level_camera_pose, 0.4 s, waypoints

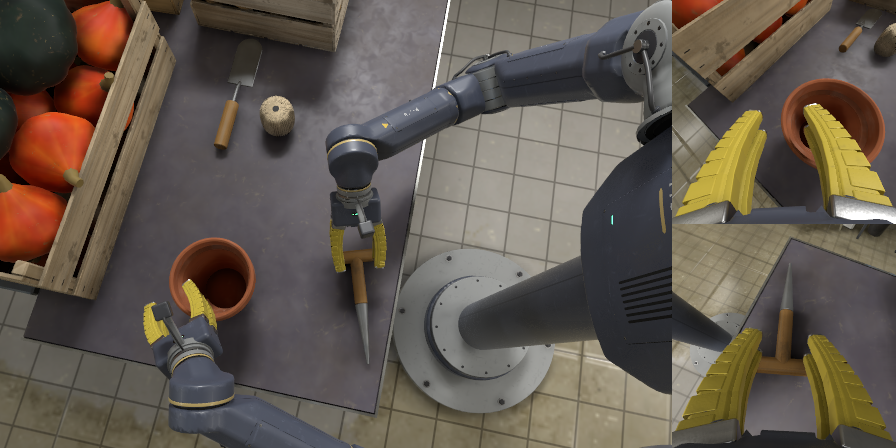R 47 1026 196, 8 71 -70, -99 1 -10, 56. L -283 916 105, -41 64 65, 85 0 53, 51. Camera 1808, 0 97 26, 100 0 0
R512757299508571430401501490056 L429729276459564565585500553051

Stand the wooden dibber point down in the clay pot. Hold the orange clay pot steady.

R512766293507572431401501490056 L426738281459564565585500553050
